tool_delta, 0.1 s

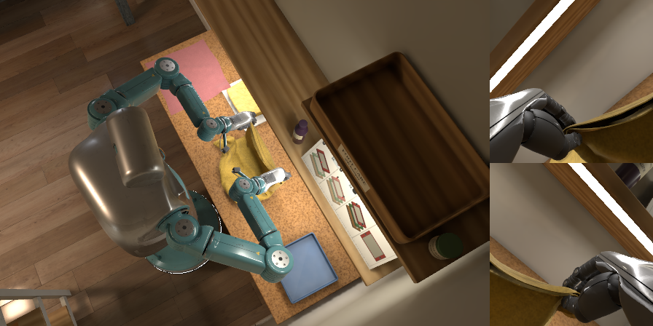R 127 1502 418, 34 93 15, 85 -37 37, 0, tips 15 46 122, 25 54 125, 4 55 124. L 12 1501 639, 31 93 21, -78 37 -50, 0, tips 16 -45 122, 19 -59 125, 4 -54 123. Base. Camera 1698, -1 95 30, 100 1 0

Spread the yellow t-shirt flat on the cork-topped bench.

R500515523500501498501t503519491i494484492m500493496 L504486523500501502500t503481491i500520492m500504498
